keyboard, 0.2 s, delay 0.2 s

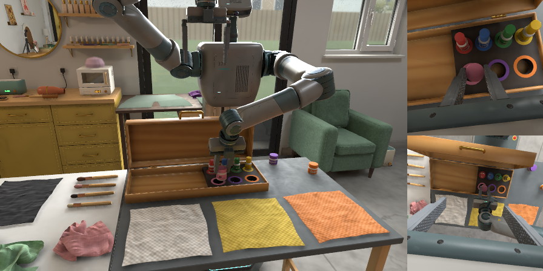R 8 89 984, 0 100 0, 99 0 15, 128. L 79 515 968, -7 91 41, 99 0 17, 39. Base. Camera 600, 0 36 93, 100 -1 0

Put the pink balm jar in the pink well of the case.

L> a1 x8
